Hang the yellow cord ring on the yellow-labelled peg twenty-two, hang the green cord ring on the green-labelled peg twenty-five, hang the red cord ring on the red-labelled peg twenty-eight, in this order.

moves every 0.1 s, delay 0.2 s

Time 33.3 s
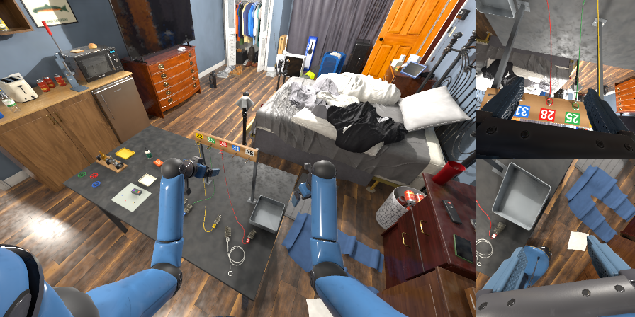C544 R571677359502599514596495526094e559648277 L464654387533568565411500545094e445654279

hold
hold
hold
hold
hold
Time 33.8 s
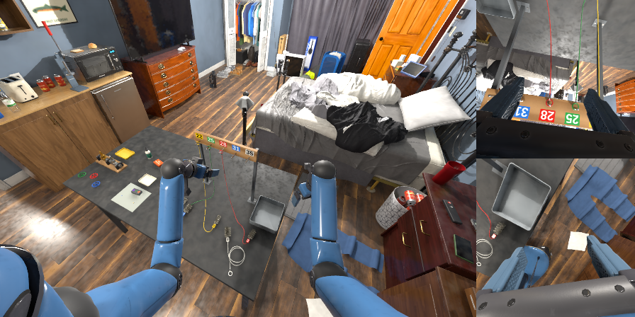C544 R571677359502599514596495526094e559648277 L464654387533568565411500545094e445654279

hold
hold
hold
hold
hold
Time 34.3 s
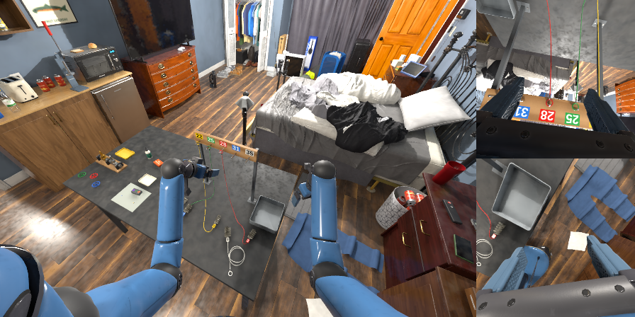C544 R571677359502599514596495526094e559648277 L464654387533568565411500545094e445654279

hold
hold
